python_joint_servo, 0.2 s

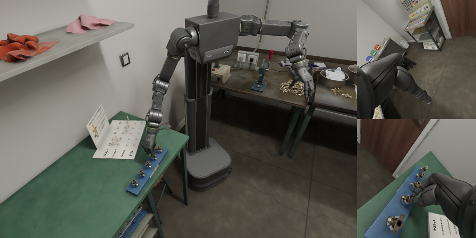R joints -18 22 32 99 10 -60 30, 340 -542 79, 0 0 -100, 64 -77 0, 0, tips 12 32 105, 13 46 106, 5 37 61, -8 34 54, -18 33 49. L joints 80 61 -87 118 50 -69 65, 524 221 316, 0 0 -100, -100 0 0, 81, tips 13 10 103, 18 -89 104, 3 -90 105, -11 -90 102, -24 -88 86. Torso joints 930. Base. Camera 1047 -675 880, -71 30 -64, 44 90 -6
right.servo_j([-0.316, 0.381, 0.550, 1.720, 0.182, -1.041, 0.517])
right.gripper.move(0.000)
right.move_thumb(0.012, 0.032, 0.105)
right.move_index(0.013, 0.046, 0.106)
right.move_middle(0.005, 0.037, 0.061)
right.move_ring(-0.008, 0.034, 0.054)
right.move_little(-0.018, 0.033, 0.049)
left.servo_j([1.396, 1.056, -1.518, 2.057, 0.874, -1.200, 1.126])
left.gripper.move(0.081)
left.move_thumb(0.013, 0.010, 0.103)
left.move_index(0.018, -0.089, 0.104)
left.move_middle(0.003, -0.090, 0.105)
left.move_ring(-0.011, -0.090, 0.102)
left.move_little(-0.024, -0.088, 0.086)
torso.move(0.930)
base.move(0.000, 0.000, 0.000)

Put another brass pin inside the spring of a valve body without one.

right.servo_j([-0.316, 0.381, 0.551, 1.721, 0.183, -1.042, 0.517])
right.move_thumb(0.013, 0.030, 0.105)
right.move_index(0.013, 0.048, 0.106)
